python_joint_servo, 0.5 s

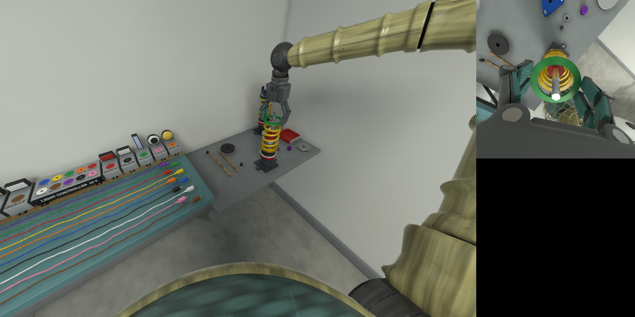R joints 144 41 37 101 126 74 82, 729 -292 1004, 1 -1 -100, -71 -70 0, 84. Torso joints 487. Base. Camera 133 -17 1342, 73 -14 -67, -19 -98 0
arm.servo_j([2.512, 0.710, 0.641, 1.770, 2.191, 1.292, 1.438])
arm.gripper.move(0.084)
torso.move(0.487)
base.move(0.000, 0.000, 0.000)

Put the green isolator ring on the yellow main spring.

arm.servo_j([2.505, 0.713, 0.636, 1.781, 2.182, 1.275, 1.444])
arm.gripper.move(0.072)
